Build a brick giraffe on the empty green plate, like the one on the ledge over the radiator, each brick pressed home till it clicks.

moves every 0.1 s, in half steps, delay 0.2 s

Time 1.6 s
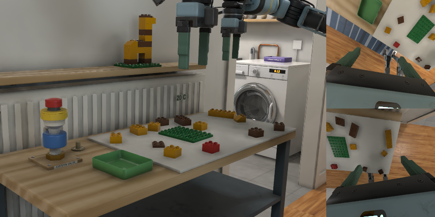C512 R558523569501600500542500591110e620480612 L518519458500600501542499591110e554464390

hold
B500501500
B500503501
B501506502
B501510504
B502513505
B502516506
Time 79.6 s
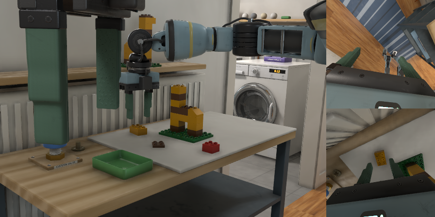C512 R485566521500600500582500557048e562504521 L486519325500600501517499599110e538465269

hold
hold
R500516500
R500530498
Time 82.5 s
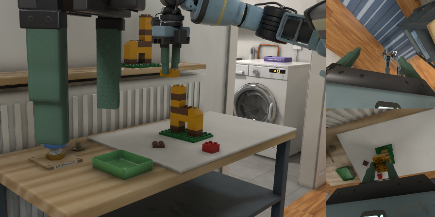C512 R510531524501600501567499574030e584495530 L486519325500600501517499599110e538464269

R502520500500498500500
hold
R500500500500500500500
hold
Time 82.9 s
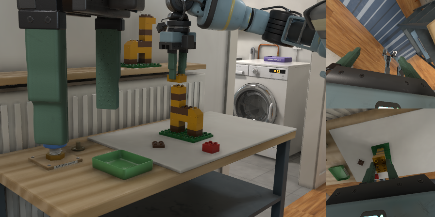C512 R512535524501600500566499575030e586496530 L486519325500600501517499599110e538464269

R500502500
R500510500
R500518500
R500514500
R500508502
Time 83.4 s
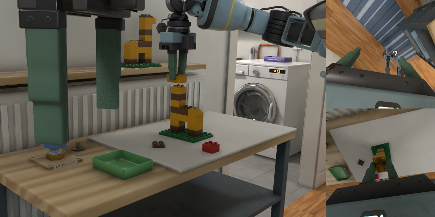C512 R512536524501600500566499575030e587497530 L486519325500600501517499599110e538464269

R500510502
R500518500
R500522500
R500518500
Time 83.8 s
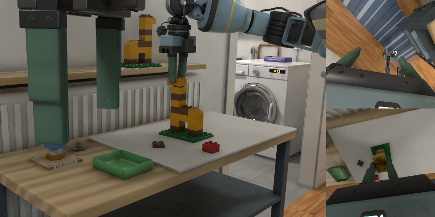C512 R512537524501600500566499575030e587497530 L486519325500600501517499599110e538464269

R500510500
R500502500
R500500500
hold
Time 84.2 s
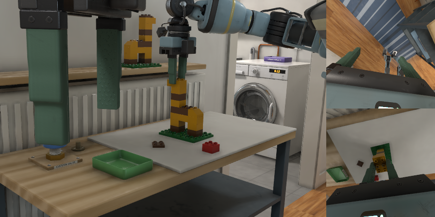C512 R512538524501600501566499575030e587498530 L486519325500600501517499599110e538464269

hold
R500500500500502500518
hold
R500500502500500500500
hold
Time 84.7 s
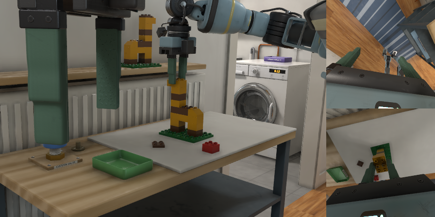C512 R512538524501600501567499575047e587498530 L486519325500600501517499599110e538464269

R500490500
R500470500
R497448492500506500500
R494432479500516500500
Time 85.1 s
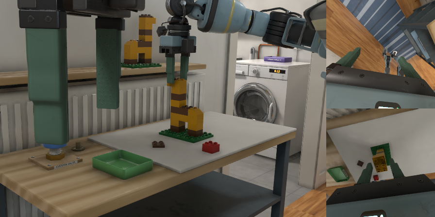C512 R512537524501600501566499575048e587497530 L486519325500600501517499599110e538464269

R485448455500526500500
R473488427500532500500e466482488
R467524407500534500500e462488486
R465540403498534500500
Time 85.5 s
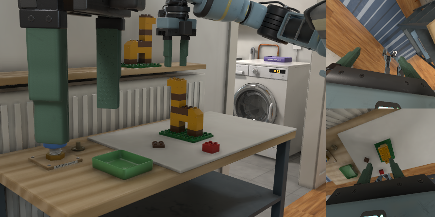C512 R510525517501600501576499564048e583494529 L486519325500600501517499599110e538464269

R468554411498534500500
R471568421498534502500
R479582440498534502500
R486596463500534500500
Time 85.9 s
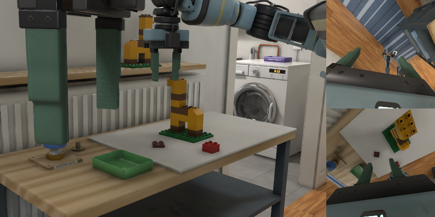C512 R502537495501600500592499540048e571494525 L486519325500600501517499599110e538464269

R492600483500532500500e494526501
R497594494498530502500
R500576500498524502500
R500556500500514500500
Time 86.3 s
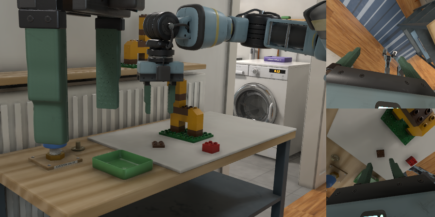C512 R500556490501600500598499519048e568499524 L486519325500600501517499599110e538464269

R500530500
R500512500
hold
hold
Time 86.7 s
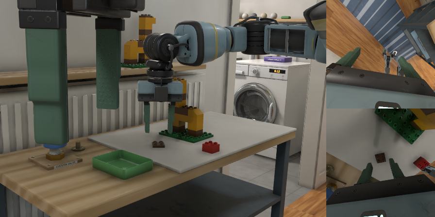C512 R500566490500600500599500510048e568503524 L486519325500600501517499599110e538464269

R500518500
R500536500
R500542500
R500534500500500502500
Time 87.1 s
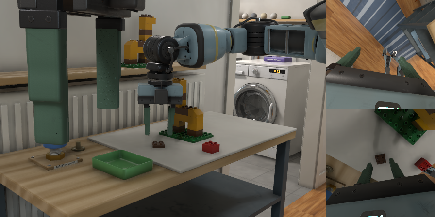C512 R500569490500600500599500510048e568504524 L486519325500600501517499599110e538464269

R500520500
hold
hold
hold
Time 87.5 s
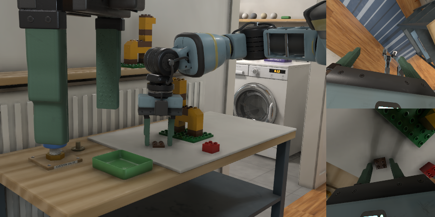C512 R500575490500600500599500510048e568506524 L486519325500600501517499599110e538464269

R500500500500500500460
R500500500500500500460
R500500500500500500460
R500500500500500500469
hold
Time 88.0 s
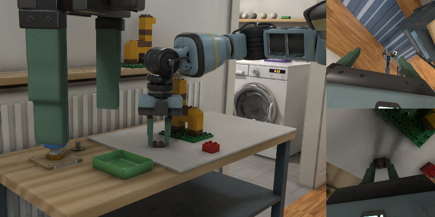C512 R500575490500600500599500510030e568506524 L486519325500600501517499599110e538464269

hold
R500490500
R500472500
R500448500500492500500
R500426500500482498500e504468502
R502412504500472498500e506462501
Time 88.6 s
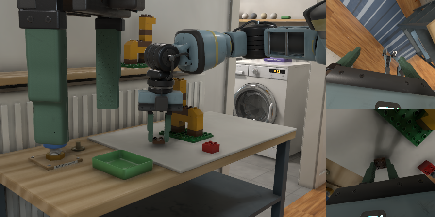C512 R500569490499600500599501513030e569505525 L486519325500600501517499599110e538464269

R505402507502468498500
R510402521502466498500
R517408540500466498500
R525418560500466500500
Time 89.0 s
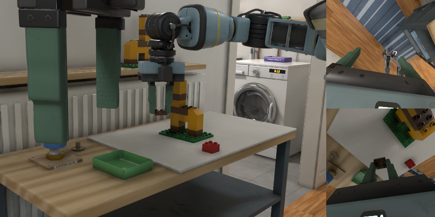C512 R501548492500600501594499535030e570497525 L486519325500600501517499599110e538464269

R530432571500466500500
R533442579500466498500
R534446585502466498500
R533462579502468498500
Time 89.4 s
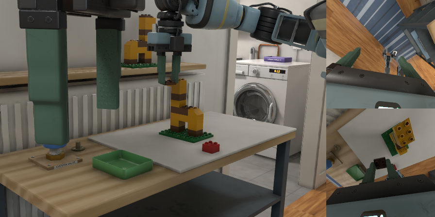C512 R507532507500600500581500558030e579494528 L486519325500600501517499599110e538464269

R530486571502472500500e533496508
R520510552502478500500
R509524523500488500500
R502524504
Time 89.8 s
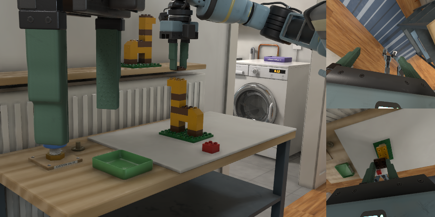C512 R513528522501600500568499574030e586494530 L486519325500600501517499599110e538465269

R500512500502498500500
hold
R500500500500500500500
hold
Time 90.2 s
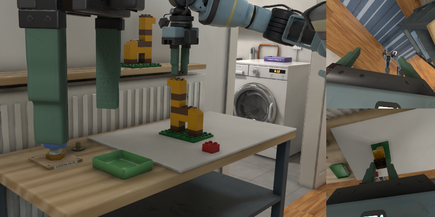C512 R514531523501600501566499575030e587495530 L486519325500600501517499599110e538465269

R498506500
R500516500
R500518500
R500510500498502500500
R500508500
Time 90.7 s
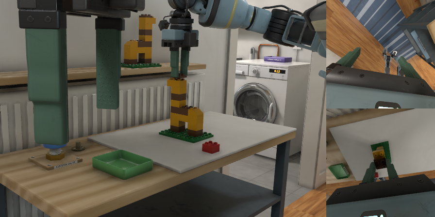C512 R514534523501600501566499575030e588496530 L486519325500600501517499599110e538465269

R500516500500500500500
R500520500
R500522500
R500514500
